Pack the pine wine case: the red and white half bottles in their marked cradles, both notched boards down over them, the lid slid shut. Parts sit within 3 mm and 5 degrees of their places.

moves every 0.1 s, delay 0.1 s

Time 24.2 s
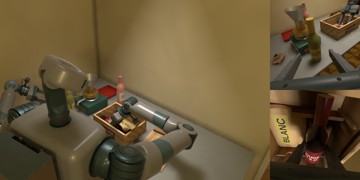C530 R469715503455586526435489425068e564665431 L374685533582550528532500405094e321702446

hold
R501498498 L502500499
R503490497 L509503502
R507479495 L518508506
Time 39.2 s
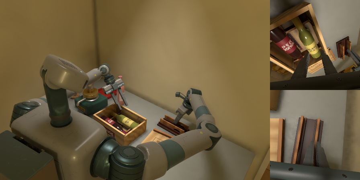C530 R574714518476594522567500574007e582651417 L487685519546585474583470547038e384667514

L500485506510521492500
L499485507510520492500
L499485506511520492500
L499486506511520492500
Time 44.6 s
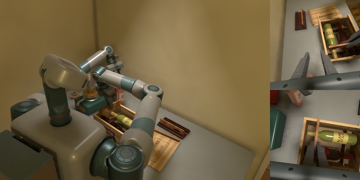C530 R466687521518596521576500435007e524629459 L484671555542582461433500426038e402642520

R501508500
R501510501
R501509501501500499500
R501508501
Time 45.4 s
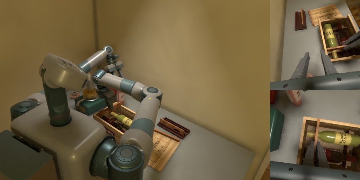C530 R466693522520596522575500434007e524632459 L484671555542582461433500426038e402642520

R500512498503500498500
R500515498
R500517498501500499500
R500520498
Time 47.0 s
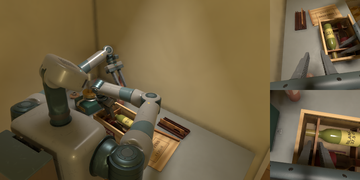C530 R466706522522594525575500434025e523639459 L484671555542582461433500426038e402642520

R499480496
R497466494
R496455493
R500455490500498499519 L505500495
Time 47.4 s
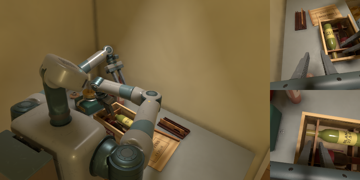C530 R465695520522594525575500434025e523634459 L484671555542582461433500426038e402642520

R507463488500494500500 L515504490
R520478483500488500500 L529509481
R533490480500483500500 L544514473
R542498476500479500500 L554517467
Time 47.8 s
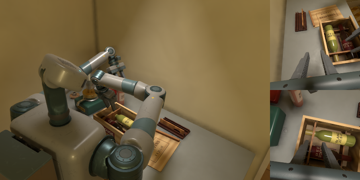C530 R470688516519594528582500443044e532629457 L492673551542582461433500426038e406644520

R546501474499476500500 L559518464
R547502472499475500500 L559519463
R547502472499475500500 L559519463
R547502472500475500500 L559519463
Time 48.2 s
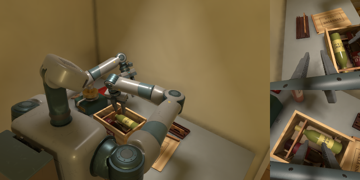C530 R488689507509594532596500472044e553630447 L514681538542582461433499426038e417648517

R547502472500475500500 L560519463
R547503472500475500500 L560519463500501499500e550510480
R547503472499475500500 L560519463
R547503472499475500500 L560520463
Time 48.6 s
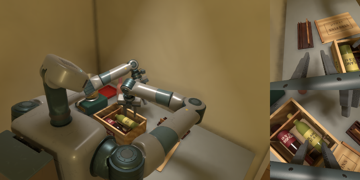C530 R504690498500594533600500501044e573631431 L535688527542582460432499427038e433651511

R547502472499475500500 L560519464
R546502472500475500500 L557521465
R546502472500475500500e537503444 L552523466
R546502472500475500500e533502444 L543525470
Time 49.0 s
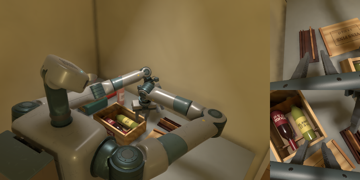C530 R518691491491594532597500526044e588633413 L552694517542582460432499427038e450651502

R546502472500475500500e528502446 L531526476
R546502472500475499500e524504448 L518520484
R546502472500475499500e521503449 L507511492
R545502472500475499500 L501504497
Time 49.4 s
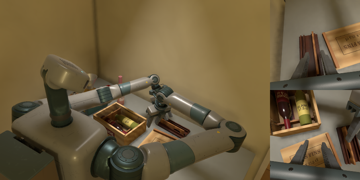C530 R535692482483594528585500553044e597634395 L561702511542582461432499427038e458653497

R546502472500475500500
R545502472500476500500 L498499499
R544502473500476500500
R537501476500480500500
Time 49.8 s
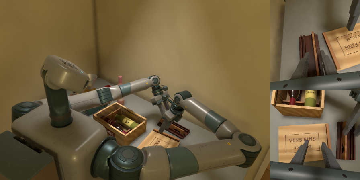C530 R550693473475594523567500574044e602635380 L561702511542582461432500426038e457653497

R527501482499484499500
R516500489500490499500
hold
hold
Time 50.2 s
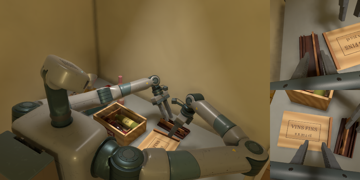C530 R558694468473594519555500583044e603635375 L561702511542582461432500426038e457653497

hold
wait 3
L497499499
R497499501 L496498500
hold
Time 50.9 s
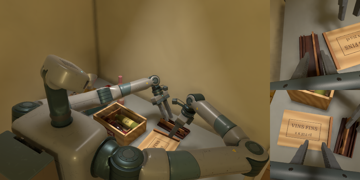C530 R558694468473594519555499583044e603635375 L561702511542582461432500426038e457653497

hold
L497499499
R498498499
hold
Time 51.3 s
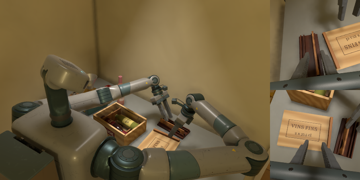C530 R558694468473594519555499583044e603635375 L561702511542582461432500426038e457653497

hold
L501504496
L506512492501499500500
L510520488
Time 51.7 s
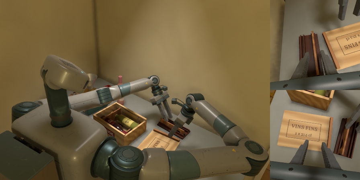C530 R558694468473594519555499583044e603635375 L562705510542582461433500426038e457654496

L511523487
L510521488
L507517490
R498499500 L504510494
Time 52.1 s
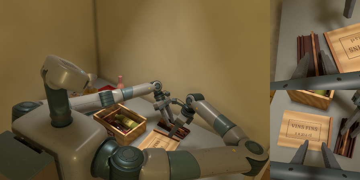C530 R558694468473594519555499583044e603635375 L566711507542582462433500426038e461656493

L501505496
hold
hold
L498499499500500500462
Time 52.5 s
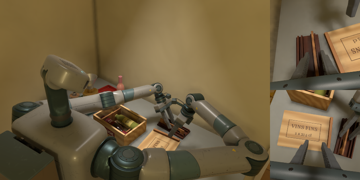C530 R558694468473594519555499583044e603635375 L567713506542582462433500426038e462657492

hold
hold
hold
hold
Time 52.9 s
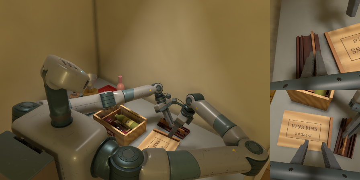C530 R558694468473594519555499583044e603635375 L567713506542582462433500426007e462657491

hold
L498487499
L497476499
L494466499500496500500
L491461498500492500500
L486458497500486500500
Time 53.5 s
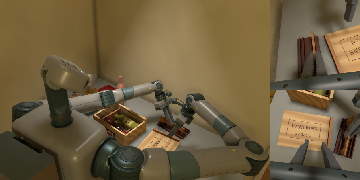C530 R558694468473594519555499583044e603635375 L566704506543582464436500423007e458655495

L481457497500482500500
L478456497499479500500e463506523
L476456496499477501500
L476457496499477501500
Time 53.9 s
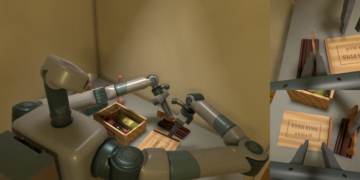C530 R558694468473594519555499583044e603635375 L560692505550583473452500412007e445657504

R499499501 L475459496499476501500
R500501507 L473462496499476501500
R501504516499500500500 L471466496499476501500
R502508529 L467472496499477501500
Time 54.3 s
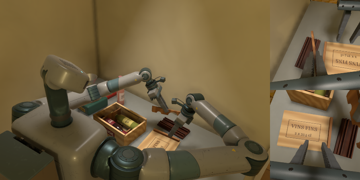C530 R558694469473594519555499583044e602636377 L552679504554583488478500402007e436654509

R504510539 L464479496499477501500
R504511542e489505540 L459487495500476501500
R504510540e488504539 L456493493500476501500
R503508531e490501531 L454497492500476501500
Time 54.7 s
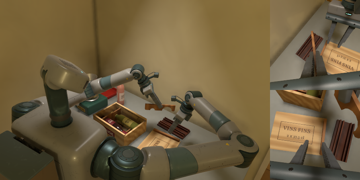C530 R559698484472595517555501584044e599637389 L539672502555584505509500400007e427654513

R502505521e492503523 L453499492499476501500
R501502511 L452500492499476501500
L452501492500476501500
L452504492500476502500e483496506
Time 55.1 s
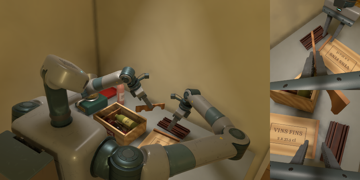C530 R560700489472595518555501583044e597638394 L523672499551584519536499407007e420655515

L453507492500476502500e481484509
L453510493500476502500e480473511
L453512493499477502500e479468511
L456516493499478501500e483470508
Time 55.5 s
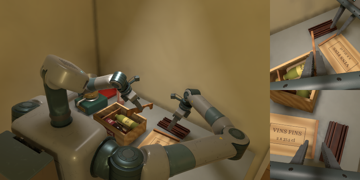C530 R560700489473595518555500583044e597638394 L508675497543584533561500420007e413648518

L461519493499480501500e485472507
L471526495499485501500e489482504
L481529497499491501500e492496501
L490523498
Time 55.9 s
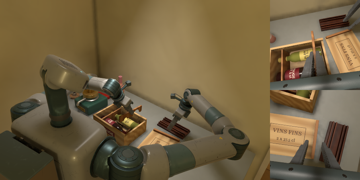C530 R560700489473595518555500583044e597638394 L497683495535585540574500433007e409642519

hold
hold
hold
hold
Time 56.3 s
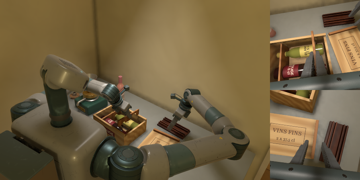C530 R560700489473595518555500583044e597638394 L497686495535585539575500434007e408643519

hold
hold
hold
L500500500
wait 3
L499504499
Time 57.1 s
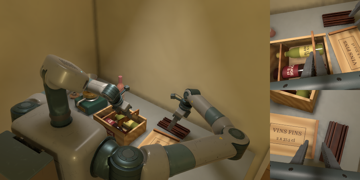C530 R560700489473595518555500583044e597638394 L497686495535585539575500434007e408643519

L500508499501499500500
L500510500
L501509501
L501508501
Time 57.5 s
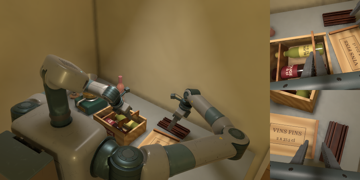C530 R560700489473595518555500583044e597638394 L497689495534585540576501435007e409645519

L500508500500500499500
L500509500501500499500
L499510499501500498500
L498511499502500498500
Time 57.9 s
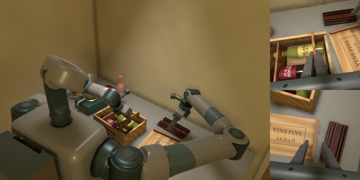C530 R560700489473595518555500583044e597638394 L498693495535584541576501435007e408648519

L498512498503500497500
L498515498
L498517498502500498500
L499519499
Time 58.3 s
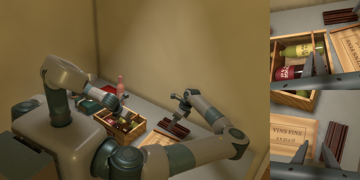C530 R560700489473595518555500583044e597638394 L497698495537582543576500435007e407652518

L499520500
L499518500
L499514500
L499509499
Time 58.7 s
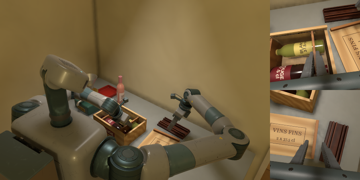C530 R560700489473595518555500583044e597638394 L497704495537582544576500435007e406657517

Le500499500
hold
hold
hold
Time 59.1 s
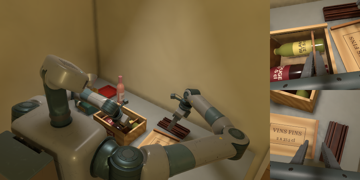C530 R560700489473595518555500583044e597638394 L497705495537582544576500435007e406657517

L498500499500500500518
hold
hold
hold
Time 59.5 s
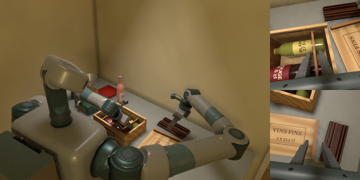C530 R560700489473595518555500583044e597638394 L497705495537582544576500435025e406657517

R498500500 L499497499
R496509501 L497487497
R493520503 L495475494
R489531505 L492462491
R487537507 L490456489e507464506
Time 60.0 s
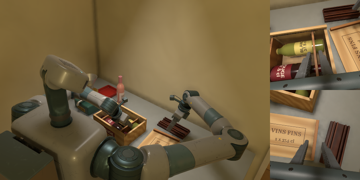C530 R558707491473595518555500583044e596641395 L496697493538582544576500435025e407653518

R488537507 L491460490e504457508
R489533506500499499500 L492469493e502463506
R491525505 L495482495
R493518503
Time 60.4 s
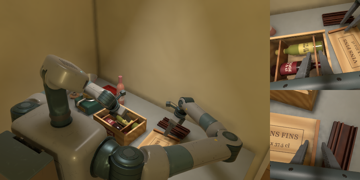C530 R555718493473595517554500584044e594646398 L494688490537582544576500435025e408641520

R496510502
hold
hold
hold
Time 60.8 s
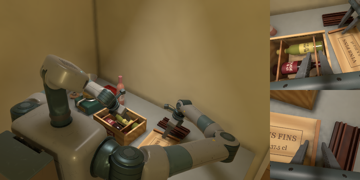C530 R554720493473595517554500584044e593648399 L494687490537582544576500435025e409641520

R499498499500500500460
R499499499500500500460
R499499499500500500470
hold
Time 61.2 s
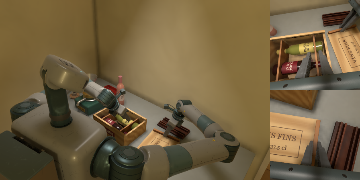C530 R554720493473595517554500584013e594648399 L494687490537582544576500435025e409641520

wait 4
R500499499
hold
hold
R500488499 L492499506500500500514
R499476499501501500500 L484499513
R499459498500502500500 L471499524
R499448495499505501500 L462499532
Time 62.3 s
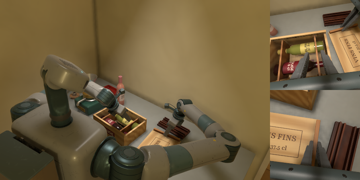C530 R555716493473595518555499584013e594645398 L491687493537582544576500435039e402641520

R501440490499511501500 L455499538e426494501
R501439484500516500500e510468483 L453499541
R502448479500521500500 L452499541
R504460475500523500500 L453499540
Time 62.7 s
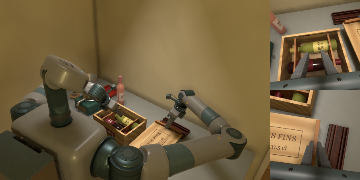C530 R555697490476595522566499575013e598635392 L476687506537582543576500435039e376639520

R505475473499524501500 L455499538
R505485473499524501500 L460499536
R505493472499524501500 L469499527
R505496472500525501500 L479499518
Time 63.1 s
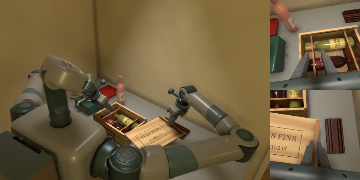C530 R557688480484595528586499551013e601631383 L461687519537582543576500435039e354638514

R505498471500525501500 L488499509
R505499471499524501500
R505499471499524501500
R505499471499524501500
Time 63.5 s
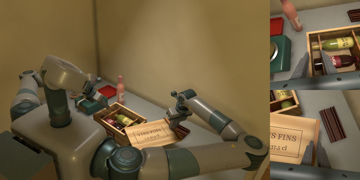C530 R559688471492595532597500524013e603631374 L458687522537582543576500435039e350638512

R505499471499524501500
R505499471499524501500
R505498471499524501500e502495483
R505497471500525501500
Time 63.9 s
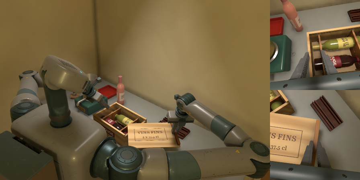C530 R561688461501595532600500496013e604630367 L458687522537582544576500435039e350638512

R505496470500525500500
R505495468500525500500
R505492467500524501500
R505491466500524501500
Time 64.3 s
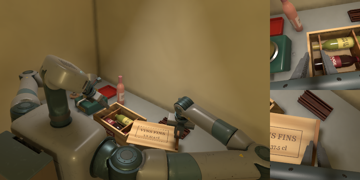C530 R564687451511595531594500467013e605629361 L458687522537582544576500435039e350638512

R504491468499523501500
R503495471499521500500
R499508480499515500500
R496521490500510500500
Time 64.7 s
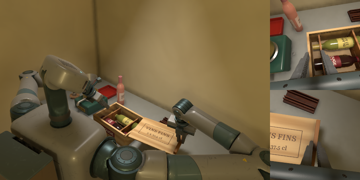C530 R565685442517595527585500447013e605628357 L458687522537582544576500435039e350638512

R494526497
R494523501e500510505
R496514501e500504503
R497507500 Le501498500
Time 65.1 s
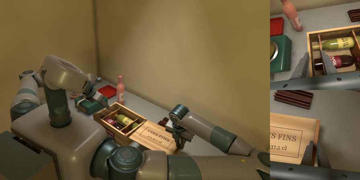C530 R564694441519595526581499441013e605632359 L458687522537582544576500435039e350638512

R498501500e500500501
R498498500501500501500e500502501 Le501498500
Re500504499
hold
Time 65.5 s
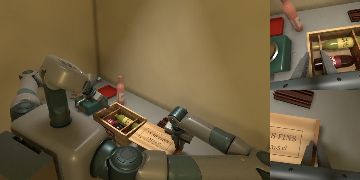C530 R563694442519595526581500441013e605632359 L458687522537582544576500435039e350637512

hold
R495500504
R491502509502501501500
R487504512
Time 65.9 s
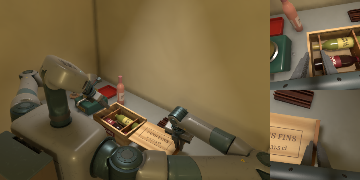C530 R562695443519595526581500441013e605632360 L458687522537582544576500435039e350637512

R487505512
R490505508
R495506504
R498506502
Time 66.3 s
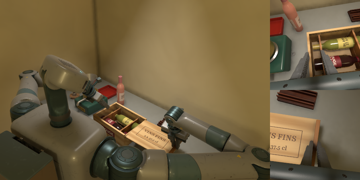C530 R559697446519594527580501441013e604634366 L458687522537582544576500435039e350637512

R500505503
R502503504
R503501505
R499499503500502499500
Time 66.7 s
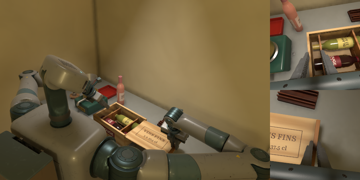C530 R560699448518595527581502441013e604635366 L458687522537582544576500435039e350637512

R494499500500504499500
R489498496500506499500
R487498495500507499500
R485497497500506500500
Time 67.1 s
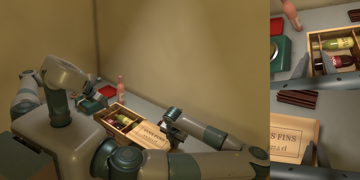C530 R557698447520594526578501437013e604636369 L458687522537582544576500435039e350637512

R484497500500505500500e498499519
R485497503e498496519
R487497504e497496518
R491497503e498498512
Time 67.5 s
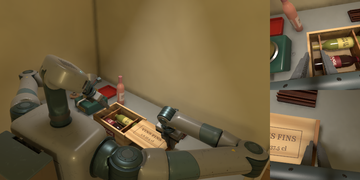C530 R552698448521594525575501434013e603635376 L458687522537582544576500435039e350637512

Re499500506
hold
hold
R500499499501500501500
